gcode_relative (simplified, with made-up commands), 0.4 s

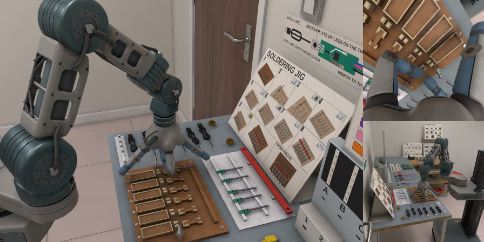R 452 137 833, -2 0 -100, -20 98 0, 8, tips 0 -14 127, 124 0 138, 0 13 127, -124 0 138. Base. Camera 454 -601 1459, 5 84 -53, 100 -7 -2

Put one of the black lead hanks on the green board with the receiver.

G91 G1 X-0.3 Y0.8 Z4.9
